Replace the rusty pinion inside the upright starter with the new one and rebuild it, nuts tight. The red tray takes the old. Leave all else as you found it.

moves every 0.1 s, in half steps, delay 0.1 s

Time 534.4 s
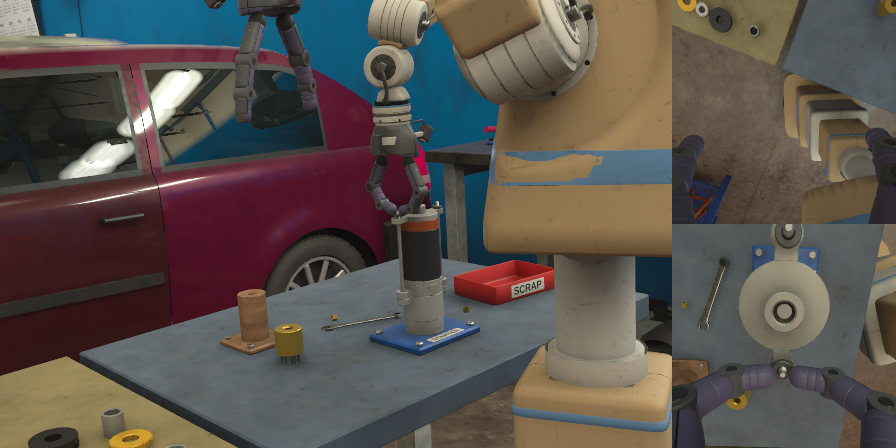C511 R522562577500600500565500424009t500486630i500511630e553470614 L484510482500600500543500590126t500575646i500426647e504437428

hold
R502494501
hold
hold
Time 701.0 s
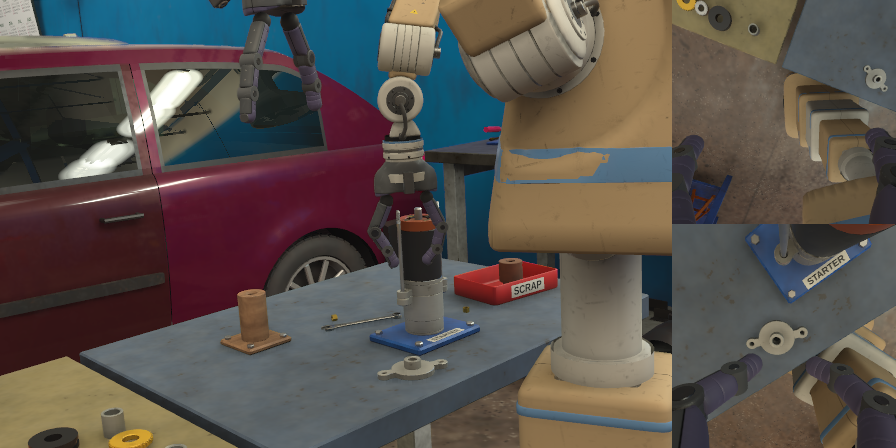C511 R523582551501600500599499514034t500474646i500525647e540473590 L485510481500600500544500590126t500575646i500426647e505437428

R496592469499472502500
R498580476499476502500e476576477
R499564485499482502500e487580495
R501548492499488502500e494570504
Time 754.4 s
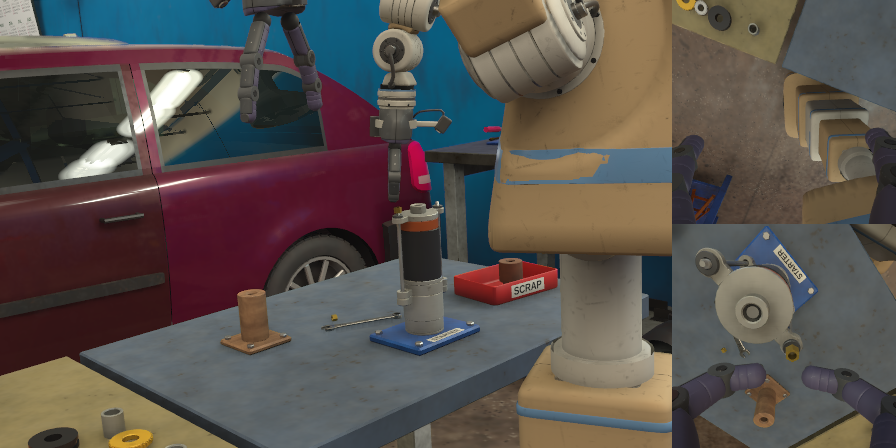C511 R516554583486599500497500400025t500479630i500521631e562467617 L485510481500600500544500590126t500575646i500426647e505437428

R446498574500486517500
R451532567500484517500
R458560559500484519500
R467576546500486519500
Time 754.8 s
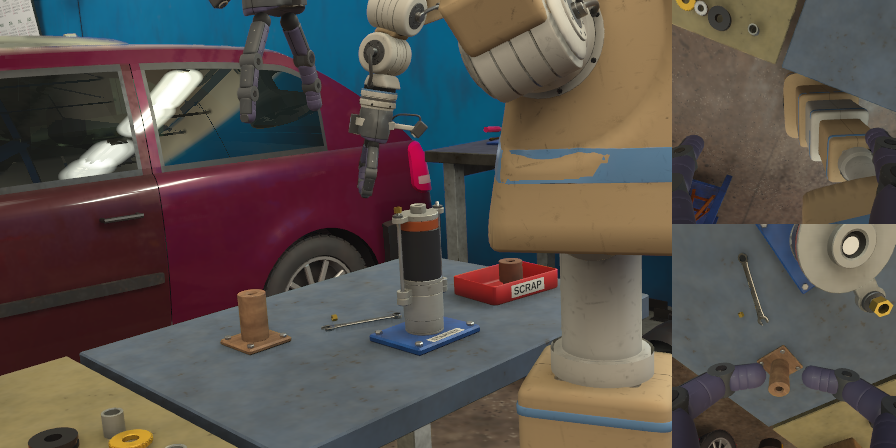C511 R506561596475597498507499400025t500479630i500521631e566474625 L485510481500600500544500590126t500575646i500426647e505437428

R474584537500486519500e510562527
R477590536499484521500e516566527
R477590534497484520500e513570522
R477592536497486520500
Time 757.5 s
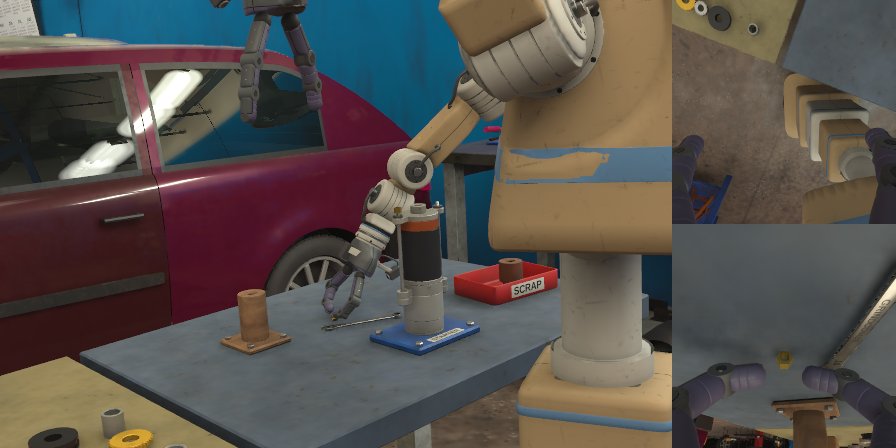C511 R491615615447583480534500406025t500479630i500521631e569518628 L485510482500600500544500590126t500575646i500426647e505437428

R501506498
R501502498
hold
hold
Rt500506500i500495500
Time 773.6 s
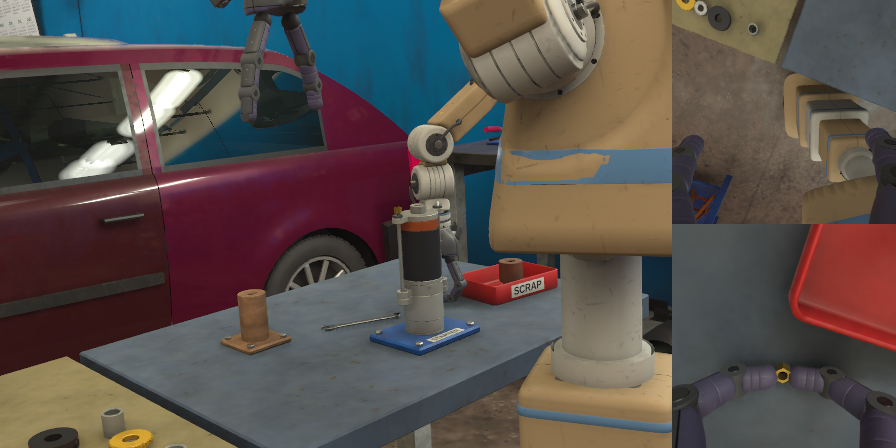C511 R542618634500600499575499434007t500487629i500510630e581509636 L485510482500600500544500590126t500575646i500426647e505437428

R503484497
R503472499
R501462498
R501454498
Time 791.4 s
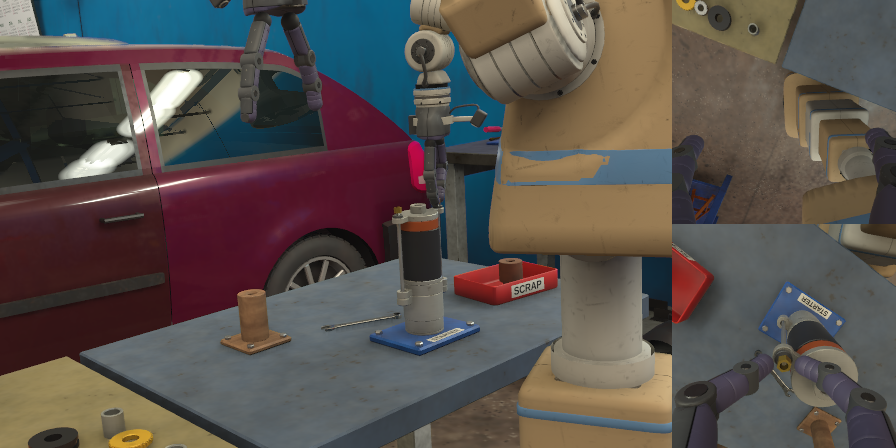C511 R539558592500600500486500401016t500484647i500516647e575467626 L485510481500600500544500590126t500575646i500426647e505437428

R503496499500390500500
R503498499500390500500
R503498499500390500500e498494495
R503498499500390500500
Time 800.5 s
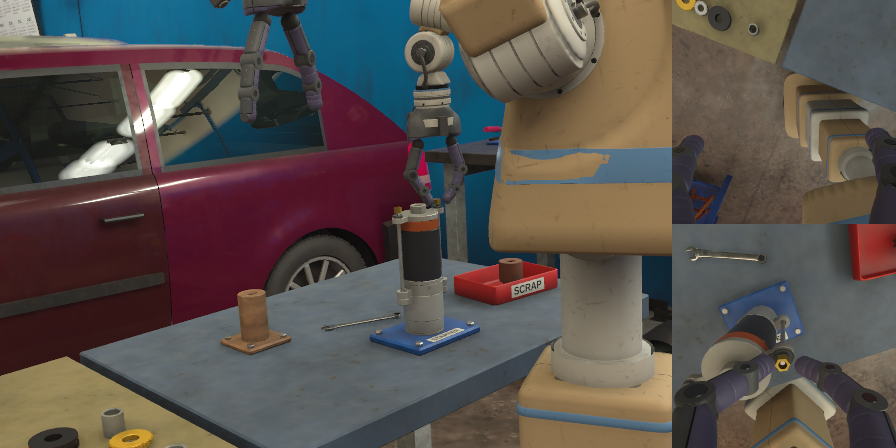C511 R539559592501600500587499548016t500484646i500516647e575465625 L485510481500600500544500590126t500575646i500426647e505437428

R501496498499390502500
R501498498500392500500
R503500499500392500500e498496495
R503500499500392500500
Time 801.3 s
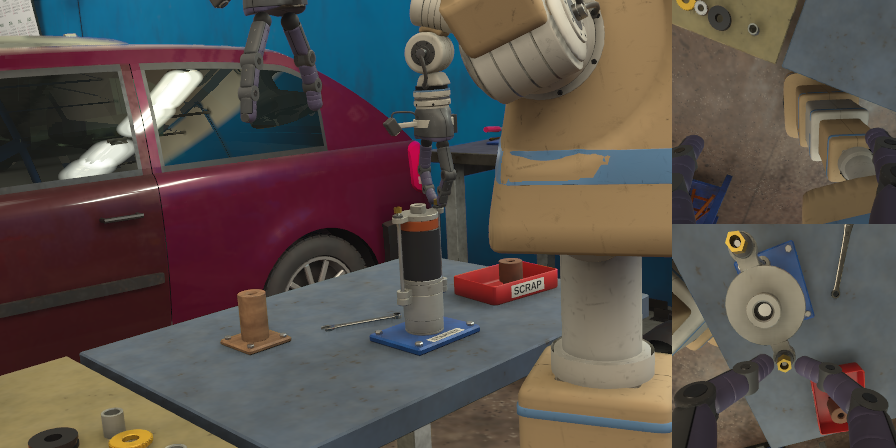C511 R539559592500600500459500591016t500484646i500516647e574464625 L485510481500600500544500590126t500575646i500426647e505437428

hold
hold
Rt500506500i500495500
hold
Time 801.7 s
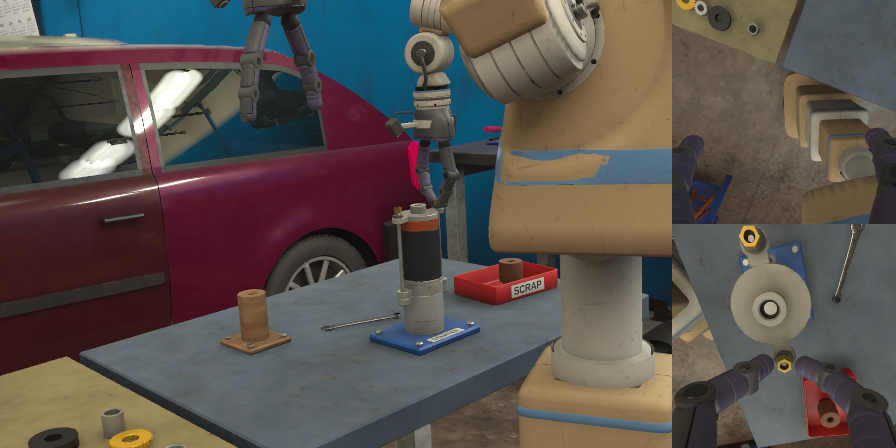C511 R539559592500600500458500591014t500485646i500516647e575464625 L485510481500600500544500590126t500575646i500426647e505437428

Rt500506500i500495500
Rt500501500i500495500
Rt500503498i500496498
Rt500507497i500492496
Rt500509496i500490495
hold
R502496501500524500500
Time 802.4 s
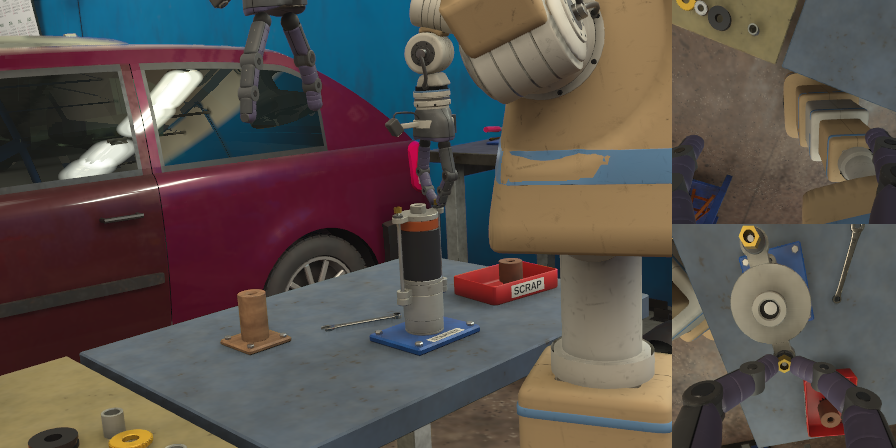C511 R539559592500600500458500591006t500489646i500512646e575464625 L485510481500600500544500590126t500575646i500426647e505437428

R502496501500566500500e499498497
R502496501500596500500
R502496501500606500500
R502496501500608500500e499502502
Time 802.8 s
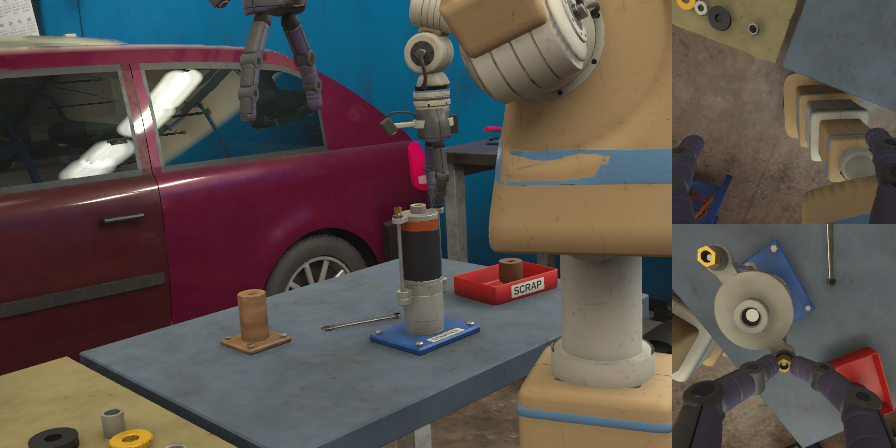C511 R539559592501600500508500600006t500489646i500511646e575465625 L485510481500600500544500590126t500575646i500426647e505437428

R502496501502610501500
R503496499502610501500
R504496499500608500500
R504496501500608500500e502502501
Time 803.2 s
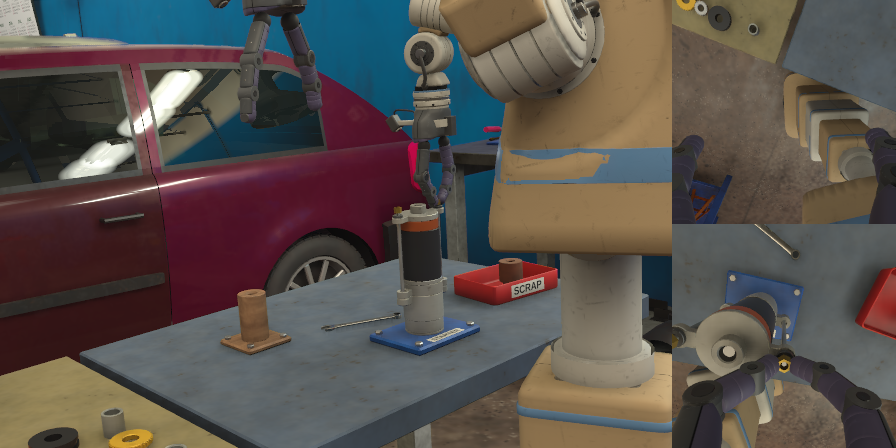C511 R539559592500600500578500562006t500489646i500511646e575466626 L485510481500600500544500590126t500575646i500426647e505437428

R504498499500608500500
R504496499500608500500
R504496499500606500500e498500499
R504496499501610498500
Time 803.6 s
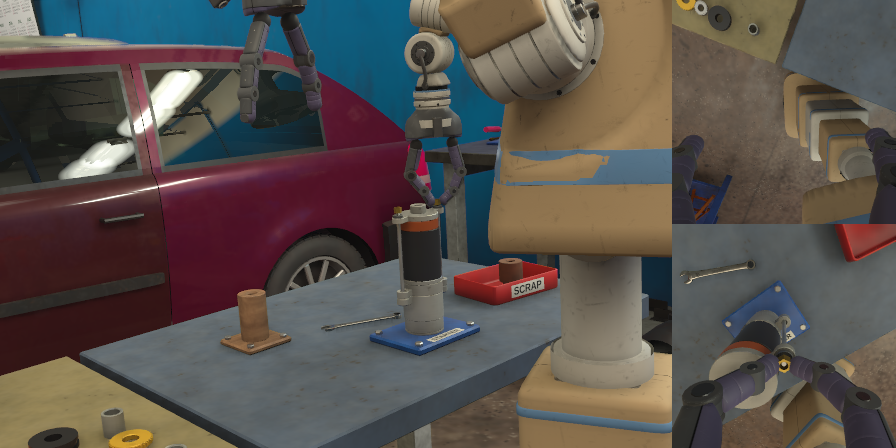C511 R539559592500600499597500478006t500489646i500511646e575466626 L485510481500600500544500590126t500575646i500426647e505437428

R503496499501610498500
R503496499500610500500
R504496499500608500500e500502500
R503496497500610500500
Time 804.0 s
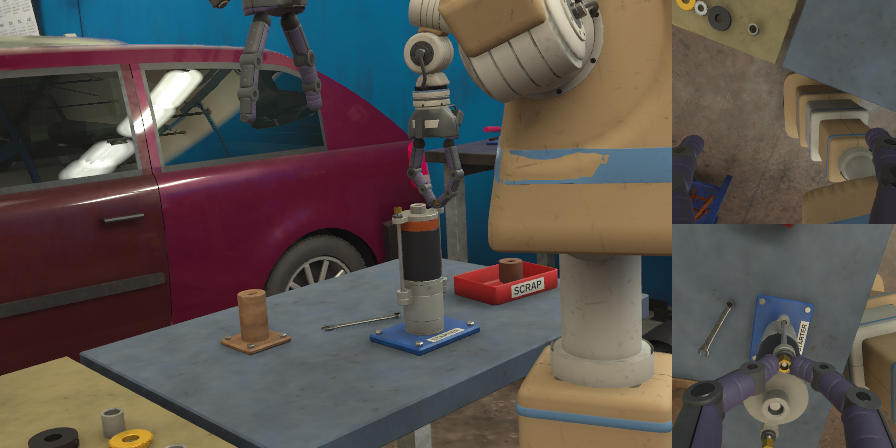C511 R539559592500600500552500414006t500489646i500511646e575467626 L485510481500600500544500590126t500575646i500426647e505437428

R503496497500610500500
R503496497500606500500
R503496497500608500500e498500499
R503496497500610500500
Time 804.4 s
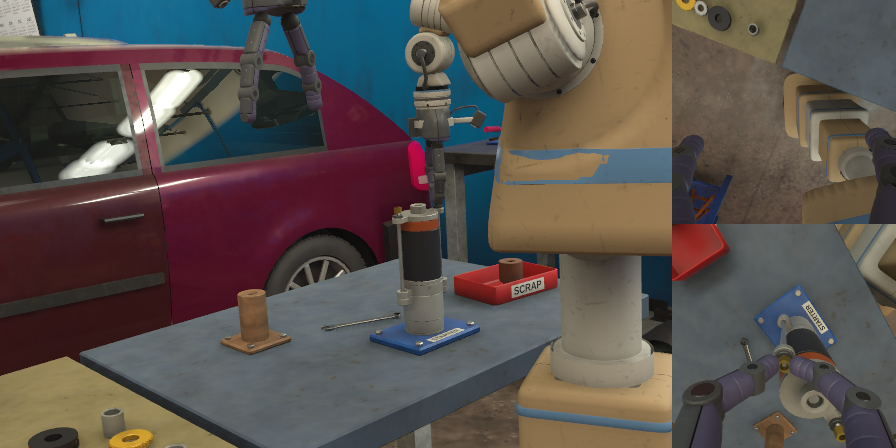C511 R539559592500600500483500401006t500489646i500511646e575468627 L485510482500600500544500590126t500575646i500426647e505437428

R503496499500608500500
R503496499500608500500
R501496498500610500500e498500499
R501496498500610500500
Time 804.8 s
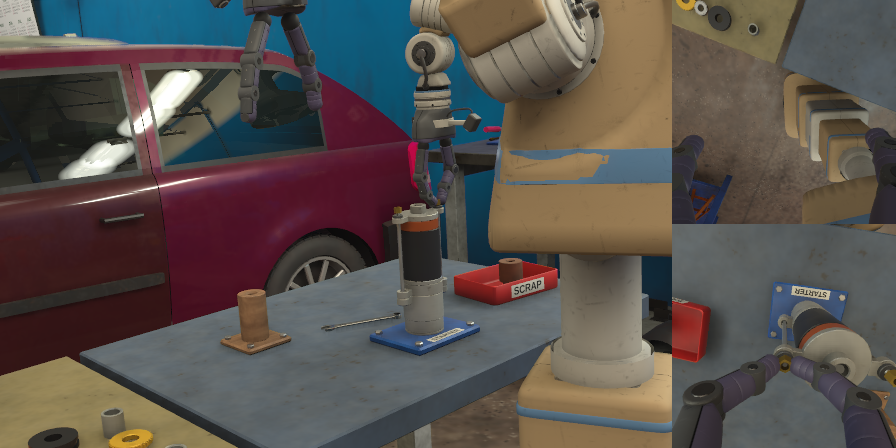C511 R539559592500600500412500452006t500489646i500512646e574468627 L485510482500600500544500590126t500575646i500426647e505437428

R501496498500608500500
R501496498499584502500
R501496498499542502500
R501496498500512500500
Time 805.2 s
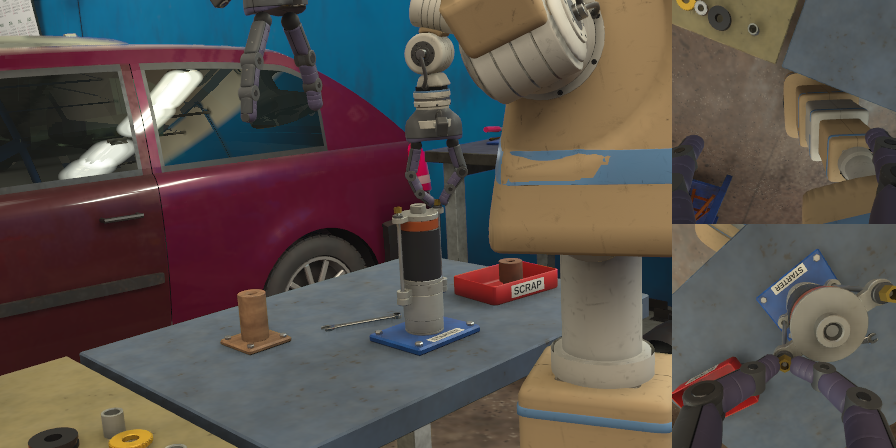C511 R539559592500600500400500507006t500489646i500512646e575469627 L485510481500600500544500590126t500575646i500426647e505437428

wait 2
Rt500504498i500495498
Rt500501500i500500501
Rt500498500i500502500
Rt500497500i500504500
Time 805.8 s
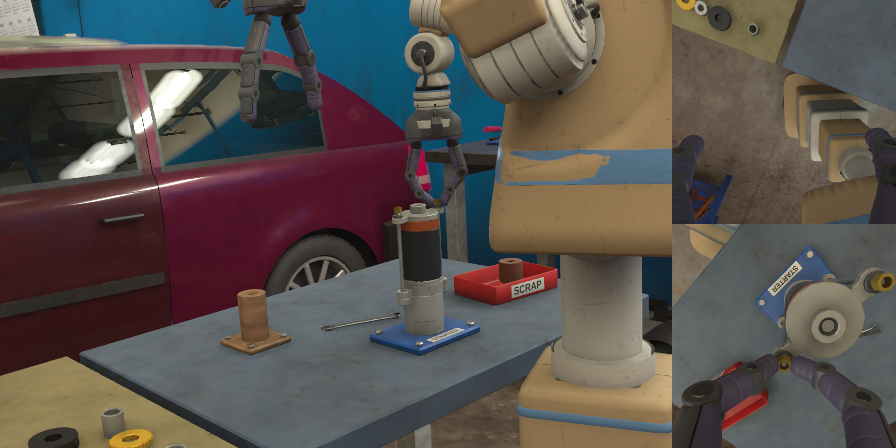C511 R539559592500600500400500509009t500487647i500513647e574469627 L485510482500600500544500590126t500575646i500426647e505437428

hold
Ri500501500
Rt500498500
Ri500501500
R503496499500476500500i500501500e501494498
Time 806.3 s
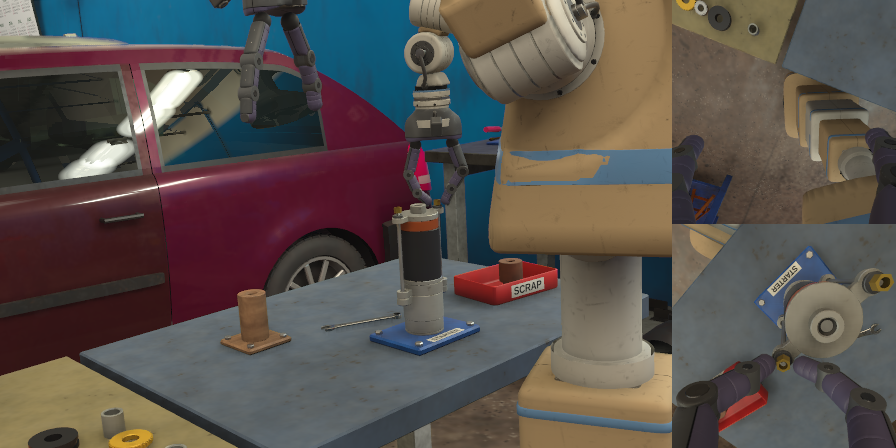C511 R539559592500600500400500507015t500484646i500515646e574469627 L485510481500600500544500590126t500575646i500426647e505437428

R503496499500434500500
R503496497500404500500
R503496497500392500500e499496497
R503496499500390500500
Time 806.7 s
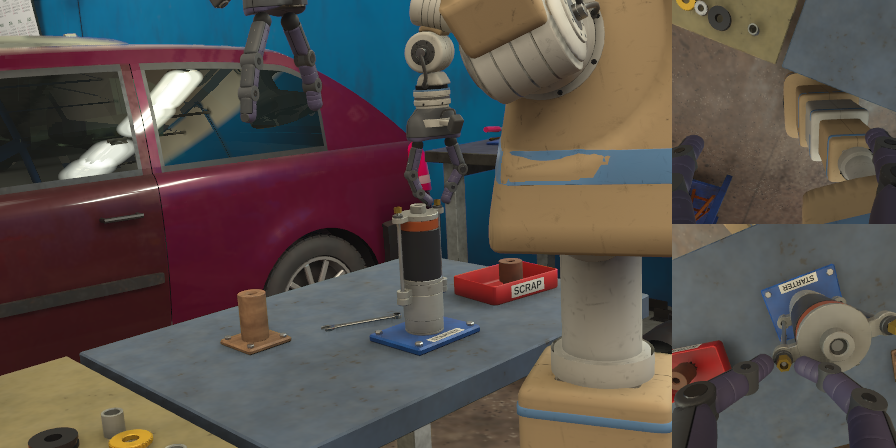C511 R539558592500600500414500450016t500484646i500516646e575468627 L485510481500600500544500590126t500575646i500426647e505437428

R503498499500390500500
R503498499500392500500e499496497
R503498499500392500500
R503498499500392500500
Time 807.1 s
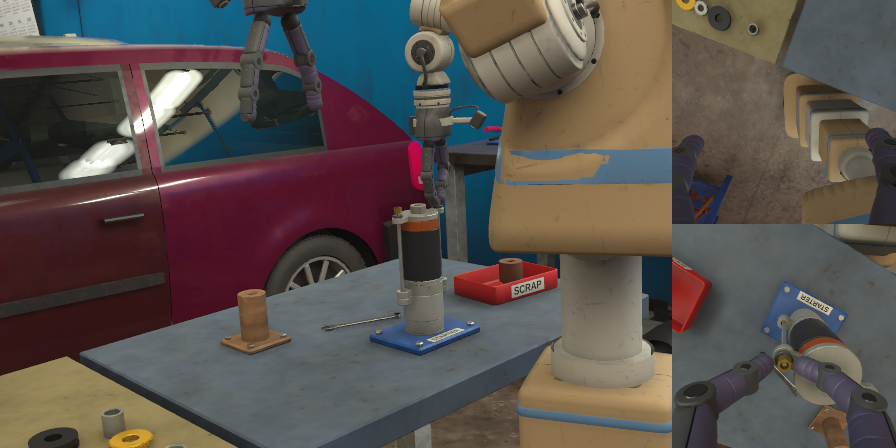C511 R539558592500600500476500403016t500484646i500516646e575467627 L485510481500600500544500590126t500575646i500426647e505437428

R501498498500390500500e499496497
R501498498500392500500
R503496499500392500500
R503496497500390500500
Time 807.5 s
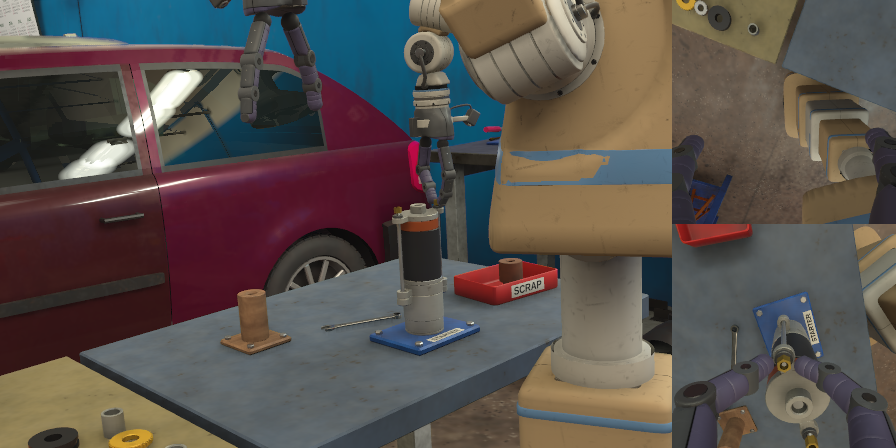C511 R539558592501600500554499416016t500484646i500516646e575467626 L485510481500600500544500590126t500575646i500426647e505437428

R503498499499390502500e499494496
R503498499499390502500
R503498499502394501500
R503498499502394501500
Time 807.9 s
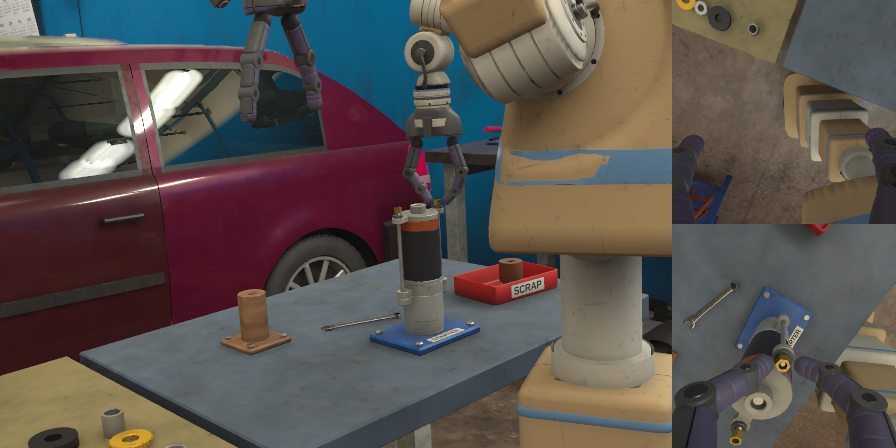C511 R539559592500600500598500481016t500484646i500516646e575466626 L485510481500600500544500590126t500575646i500426647e505437428

R503498499500392500500e499496497
R503498499500392500500
R501498498500392500500
R501498498500394500500e499496497
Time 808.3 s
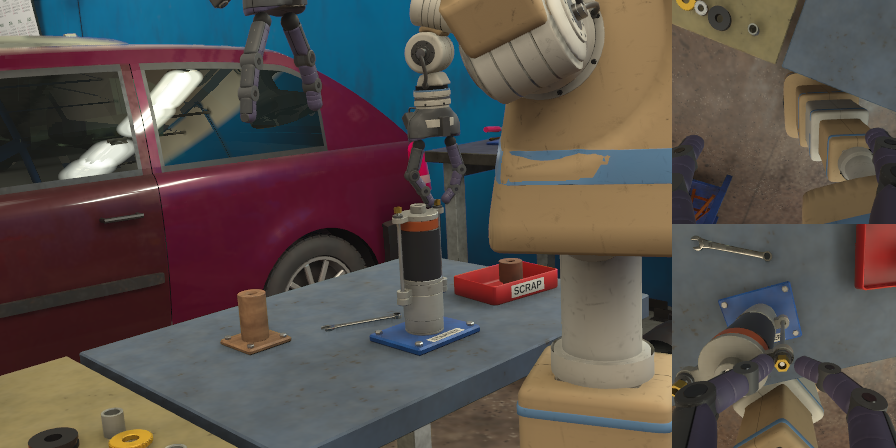C511 R539559592501600500575499566016t500484646i500516646e575465625 L485510481500600500544500590126t500575646i500426647e505437428

R502496501500392500500
R503496499500392500500
R503498499500392500500e498496499
R501500498500392500500
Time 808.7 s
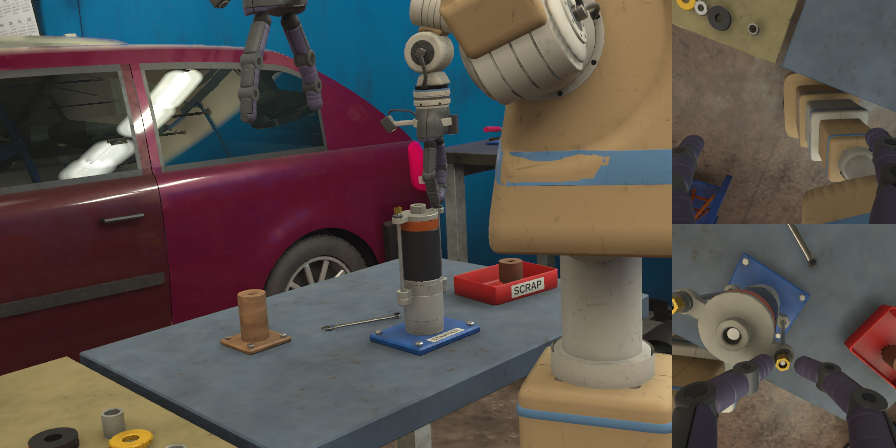C511 R539559592500600500515500599016t500484646i500516646e575464625 L485510481500600500544500590126t500575646i500426647e505437428

R501500498500394500500
R501500498500418500500
R503498499500458500500
hold
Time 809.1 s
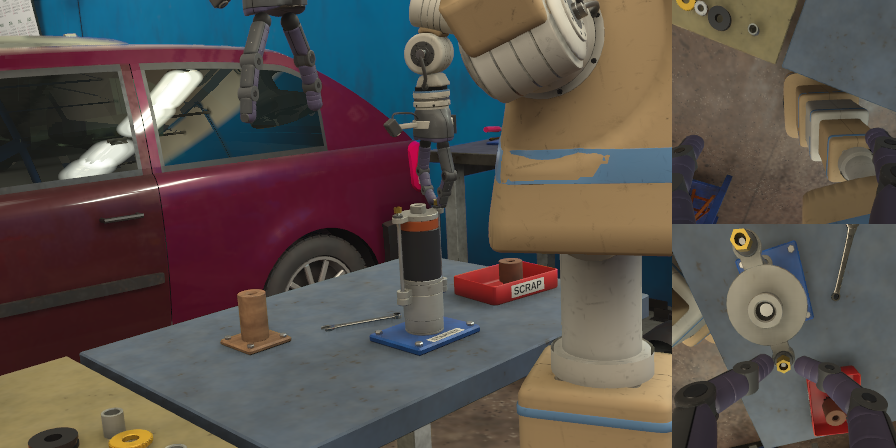C511 R539559592500600501458500591016t500484646i500516646e574465625 L485510481500600500544500590126t500575646i500426647e505437428

hold
Rt500506500i500495500
hold
Rt500506500i500495500
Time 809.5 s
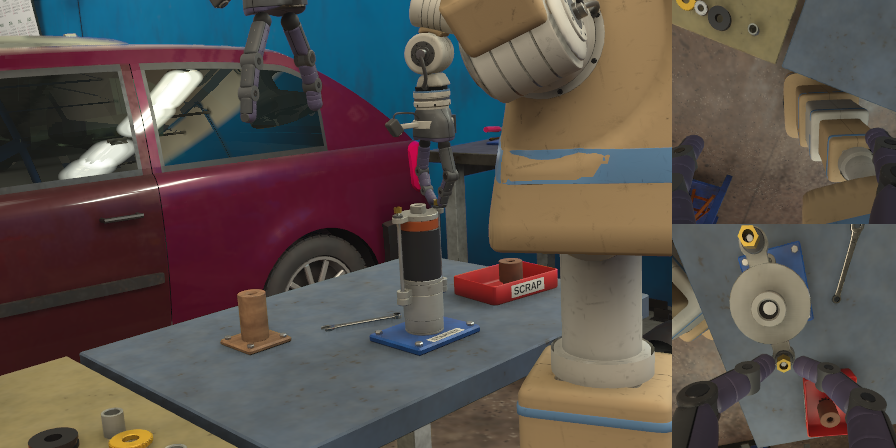C511 R539559592500600501458500591009t500487647i500513647e574465625 L485510481500600500544500590126t500575646i500426647e505437428

Rt500501499i500495500
Rt500504498i500496498
Rt500507497i500492496
R503498499499506502500t500509496i500490495
R503496499499544502500e501496496
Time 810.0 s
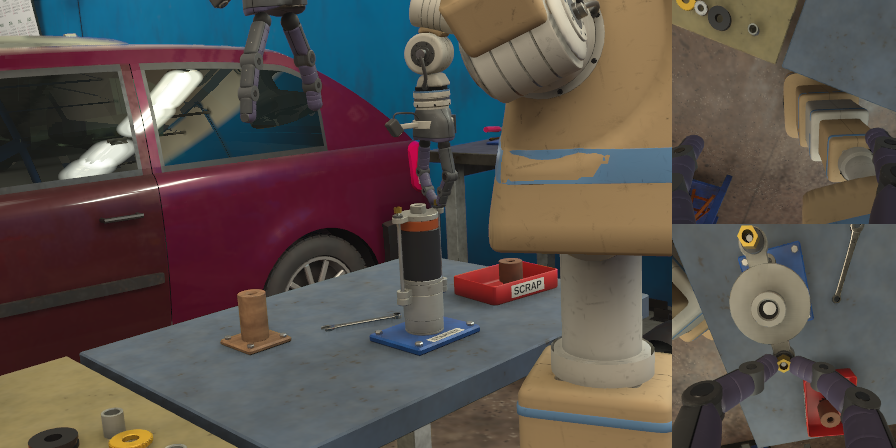C511 R539559592500600500460500591006t500488646i500511646e575465625 L485510481500600500544500590126t500575646i500426647e505437428

R503496499500586500500
R501496498500606500500t500508497
R503496499500608500500
R502496501500606500500e499502502
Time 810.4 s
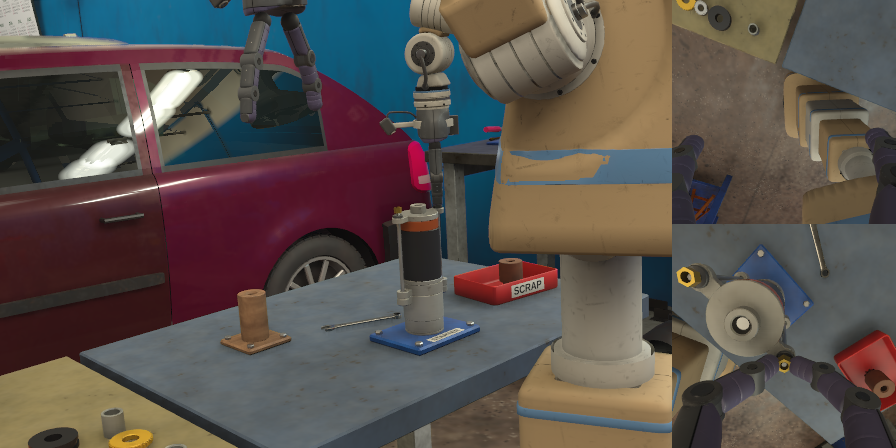C511 R539559592500600500528500596006t500488646i500511646e575465625 L485510481500600500544500590126t500575646i500426647e505437428

R503496499500610500500
R503496499500608500500
R503498499500610500500e500502500
R503496499500608500500
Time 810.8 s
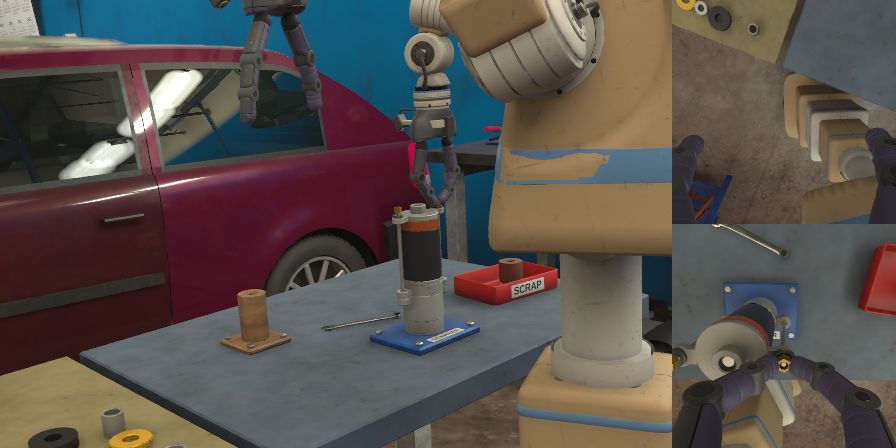C511 R539559592500600500589500546006t500488646i500511646e575466625 L485510481500600500544500590126t500575646i500426647e505437428

R503496499500608500500
R503498499500608500500
R504496499500608500500e498502499
R504496499500608500500
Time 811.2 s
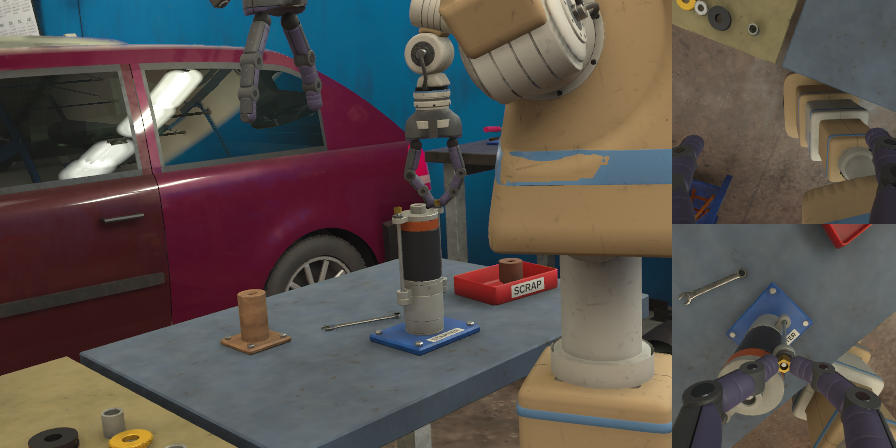C511 R539559592500600500595500467006t500488646i500511646e575466626 L485510481500600500544500590126t500575646i500426647e505437428

R503496499501608498500
R503496499501606498500
R503496499500608500500e498500499
R503496499500606500500
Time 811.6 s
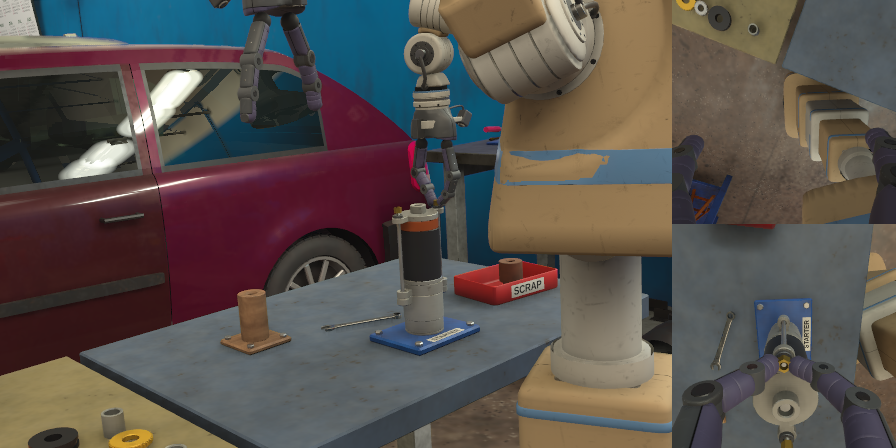C511 R539559592500600500533500405006t500489646i500511646e575467626 L485510481500600500544500590126t500575646i500426647e505437428

R503496499500608500500
R503496497500608500500
R503496497500608500500e498500499
R503496499500610500500
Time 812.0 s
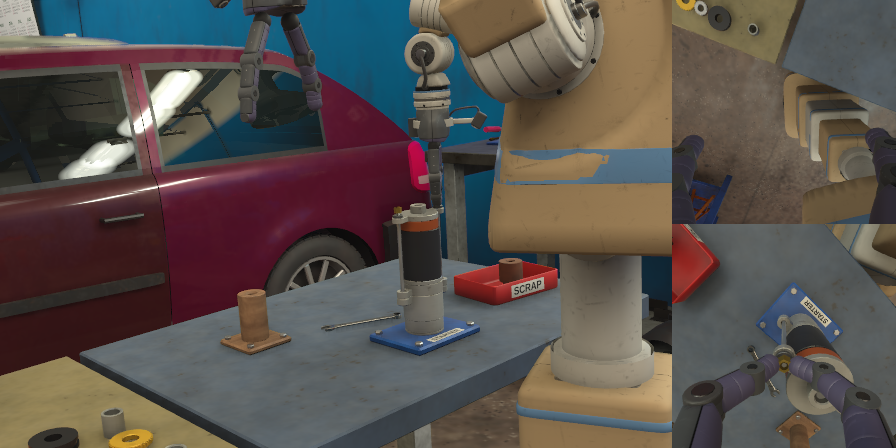C511 R539559592500600500455500411006t500489646i500511646e575468627 L485510482500600500544500590126t500575646i500426647e505437428

R503496499500608500500
R503496499500608500500e500502500
R501496498500610500500
R501496498500610500500
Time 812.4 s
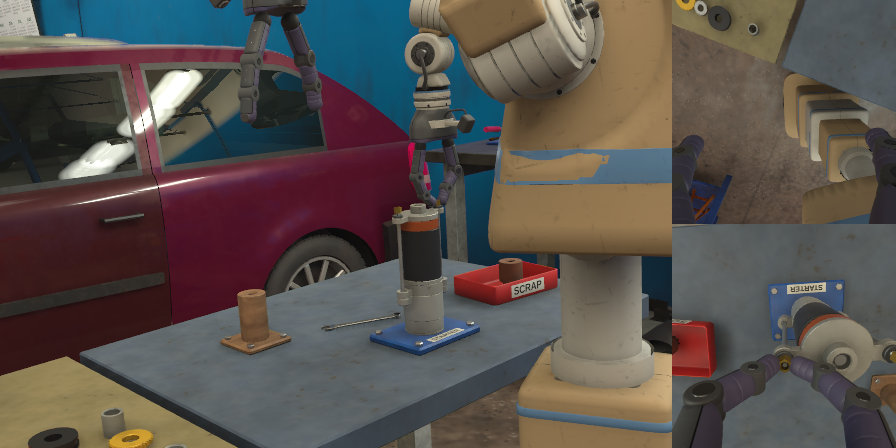C511 R539559592500600500408500462006t500489646i500512646e574468627 L485510481500600500544500590126t500575646i500426647e505437428

R501496498500600500500
R501496498500564500500
R501496498499524502500
hold
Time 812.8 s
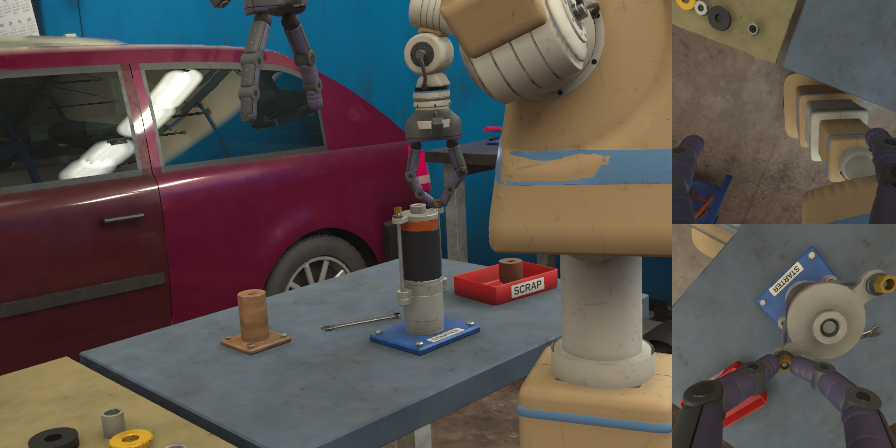C511 R539559592500600500400500509006t500489646i500512646e574470627 L485510481500600500544500590126t500575646i500426647e505437428

hold
Rt500506498i500491497
Rt500503499i500496499
Rt500499500i500501500
Rt500498500i500503500
Rt500497500i500504500
hold
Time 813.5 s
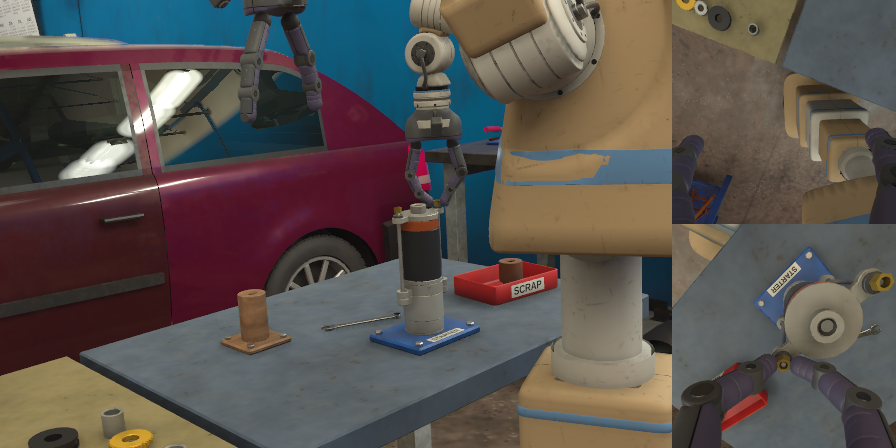C511 R539559592500600500400500509011t500486647i500513646e575470627 L485510481500600500544500590126t500575646i500426647e505437428

Ri500501500
Rt500498499
R503498497500496500500t500499499i500501500
R503498497500464500500e498492495
R503496499502422501500
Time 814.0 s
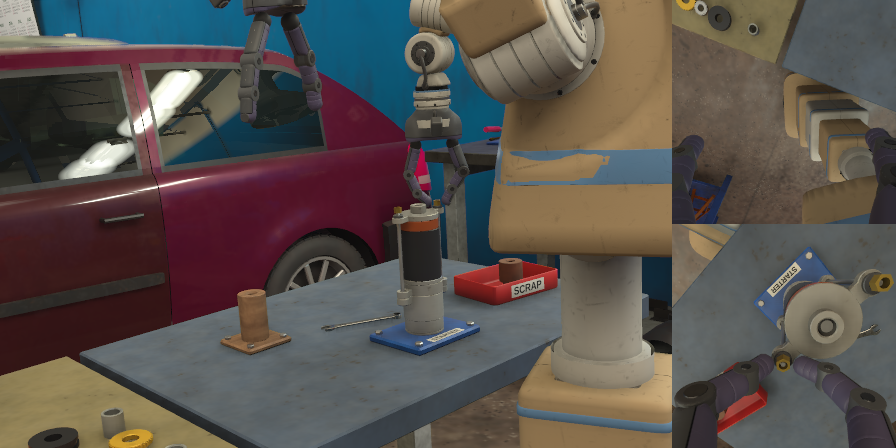C511 R539559592500600500400500498016t500484646i500516647e575469627 L485510481500600500544500590126t500575646i500426647e505437428

R503494499502400501500
R503496499500392500500
R503498499500392500500e499496497
R503498499500392500500
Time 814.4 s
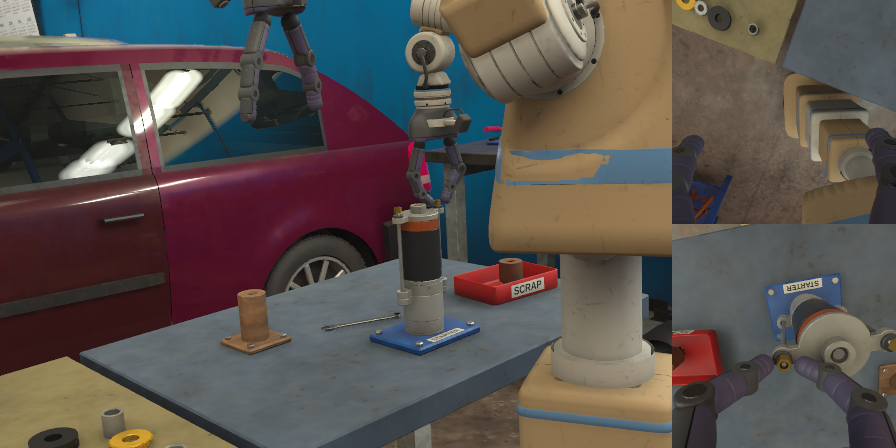C511 R539559592500600500423499436016t500484646i500516647e575468627 L485510481500600500544500590126t500575646i500426647e505437428

R503498499500392500500
R503498499500392500500
R503498499502392501500e498494495
R501496498502392501500
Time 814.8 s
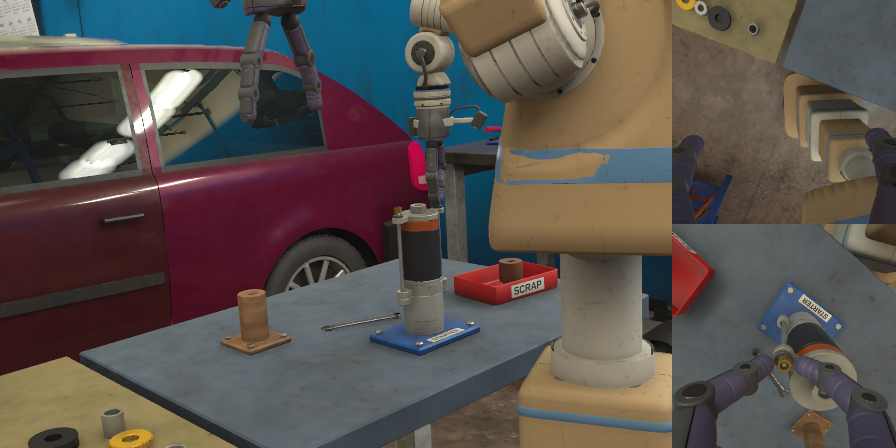C511 R539559592500600500502500400016t500484646i500516647e575468627 L485510482500600500544500590126t500575646i500426647e505437428

R501496496500390500500
R503498497500388500500e499496497
R503498499500390500500
R503498499500394500500
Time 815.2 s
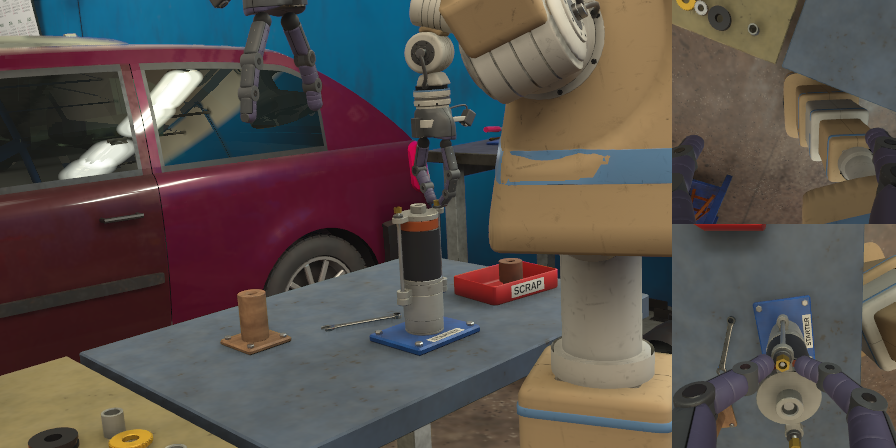C511 R539559592500600500574500433016t500484646i500516647e575467626 L485510481500600500544500590126t500575646i500426647e505437428

R503498499500392500500
R503498499500392500500e499494497
R503498499500390500500
R503496499501390503500
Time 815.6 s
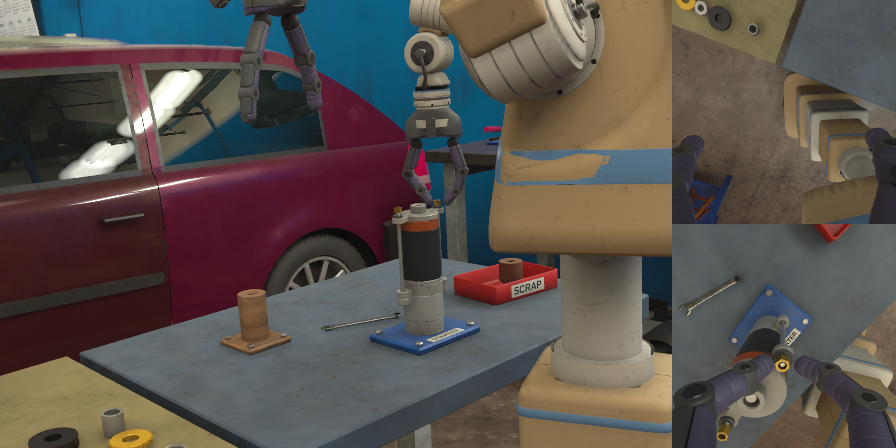C511 R539559592501600500600499497016t500484646i500516647e575466626 L485510482500600500544500590126t500575646i500426647e505437428

R500496500499392502500e501496498
R500498500500394500500
R503498499500390500500
R503498499500392500500
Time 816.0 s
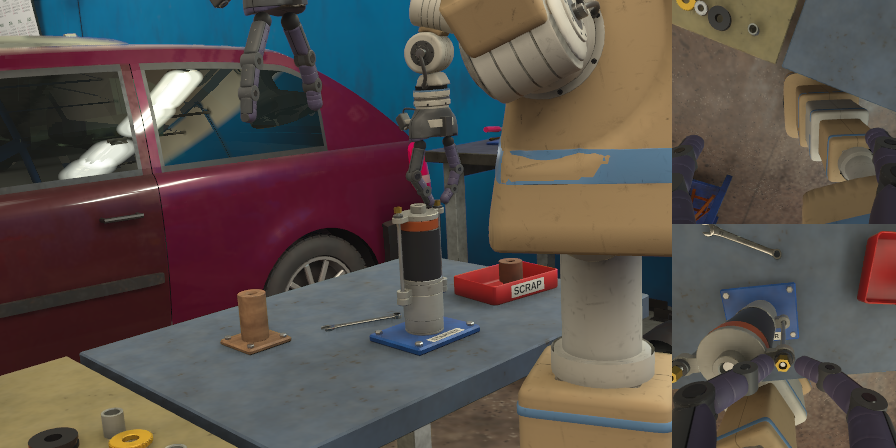C511 R539559592500600500571500570016t500484646i500516647e575465625 L485510481500600500544500590126t500575646i500426647e505437428

R501498498500392500500e499494497
R501498498500392500500
R503498499500390500500
R503500499500394500500e499498497
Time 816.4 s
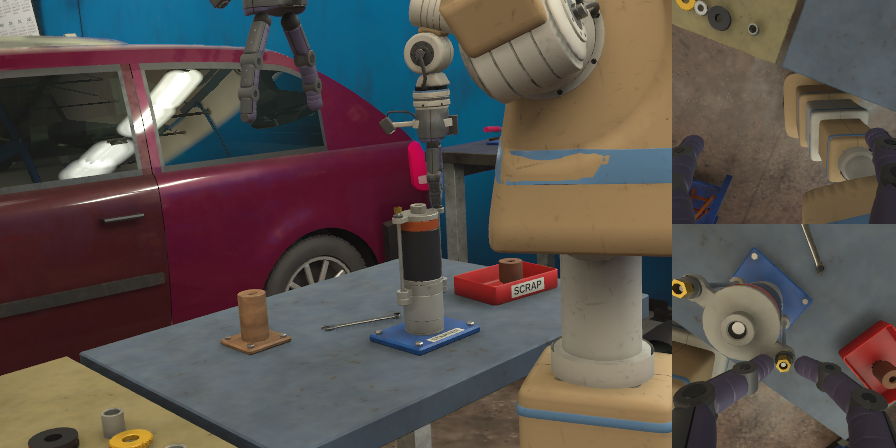C511 R539559592501600500500500600016t500484646i500516647e575465625 L485510481500600500544500590126t500575646i500426647e505437428

R503500499499426502500
R501498498499470502500
R501498498500494500500
R503498499
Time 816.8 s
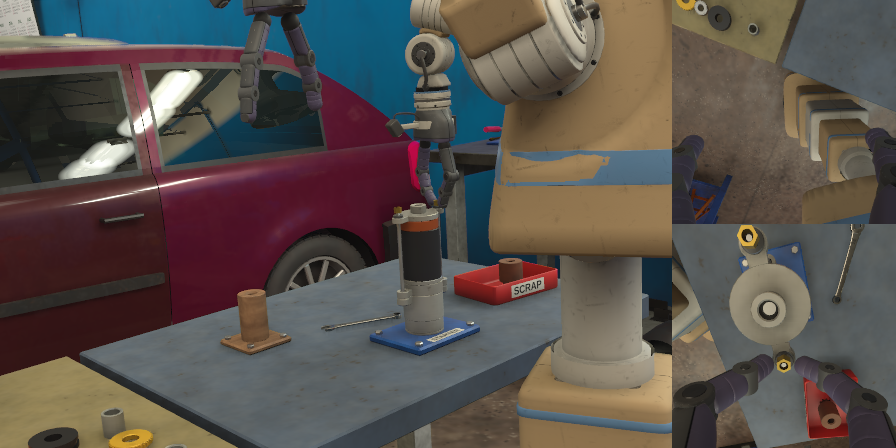C511 R539559592500600500457500590016t500484646i500516647e575464625 L485510481500600500544500590126t500575646i500426647e505437428

Rt500503500i500496500
R503496499t500505500i500495500
Ri500495500
Rt500505500i500495500
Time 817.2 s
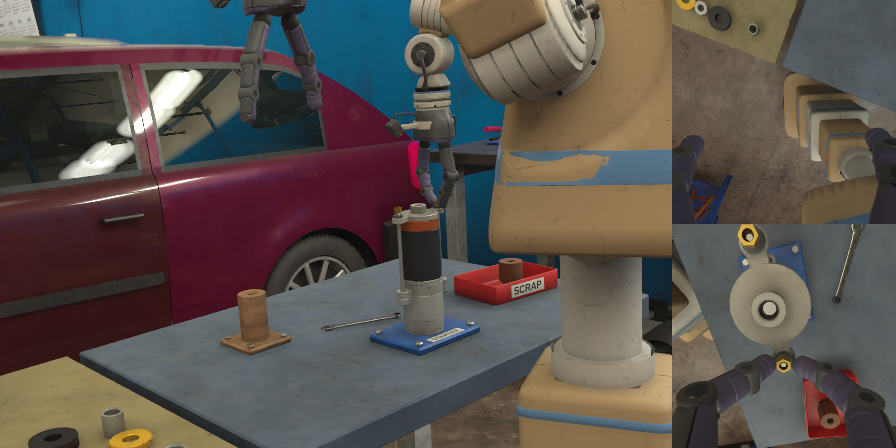C511 R539559592500600500458500591010t500487646i500513647e575464625 L485510481500600500544500590126t500575646i500426647e505437428

Rt500501500i500499500
Rt500504498i500494497
Rt500507497i500489495
hold
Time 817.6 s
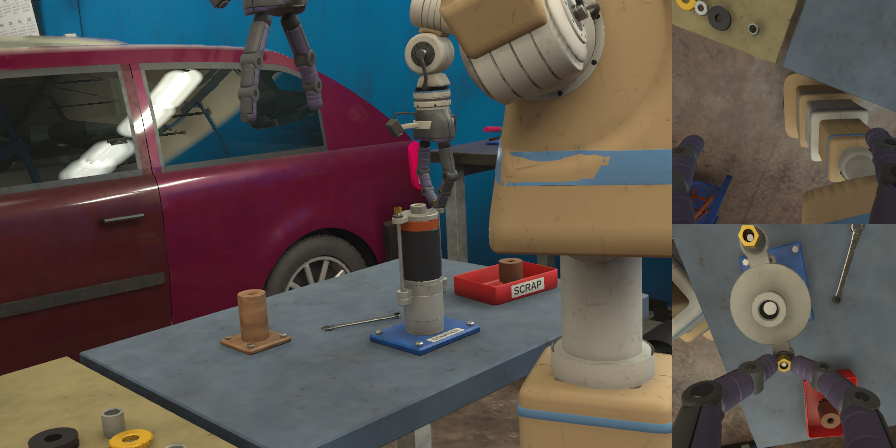C511 R539559592500600500458500591007t500488646i500511646e575464625 L485510481500600500544500590126t500575646i500426647e505437428

R501496498500504500500t500508497
R503496499500536500500
R503496499500578500500
R503498499500602500500e498500499
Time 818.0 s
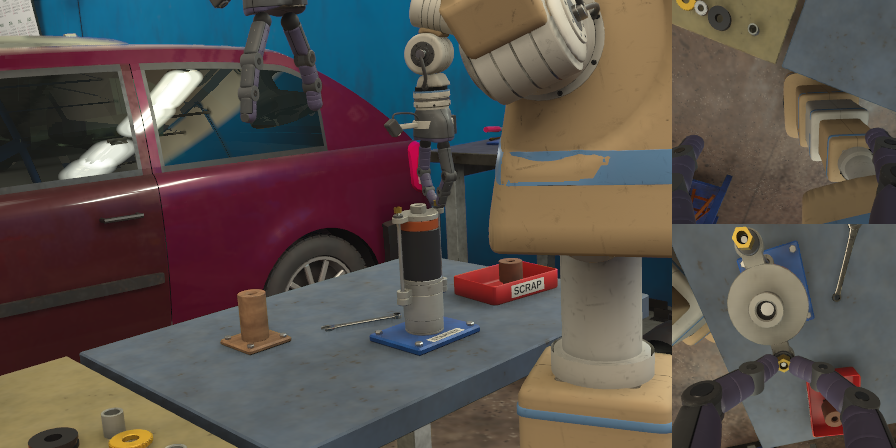C511 R539559592500600500484500599006t500488646i500511646e575465625 L485510481500600500544500590126t500575646i500426647e505437428

R503498499500610500500
R503496499502608501500
R503496499500610500500
R503498499500608500500
